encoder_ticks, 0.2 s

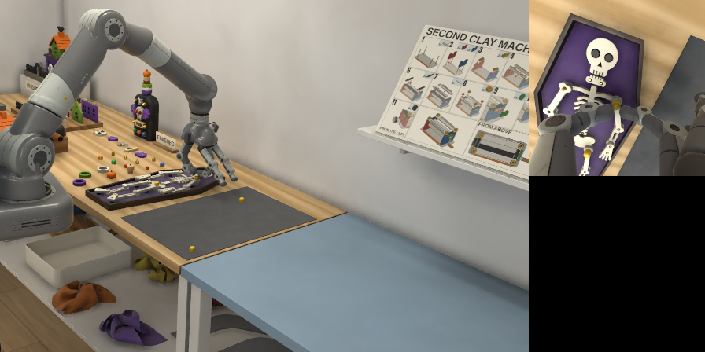R joints -26 37 -11 90 -9 64 58, 631 184 43, 0 0 -100, 45 -89 0, 8, tips 0 -17 158, 30 123 157, 0 14 161, -30 124 157. Torso joints 646. Base. Camera -276 -1666 786, 50 80 -34, 86 -51 7
1754,2464,1921,3071,1945,2773,2710,8,0,-17,158,30,123,157,0,14,161,-30,124,157,646,0,0,2048

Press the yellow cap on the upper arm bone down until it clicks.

1755,2464,1921,3069,1943,2776,2709,0,0,-13,158,30,124,156,0,8,161,-30,125,156,646,0,0,2048
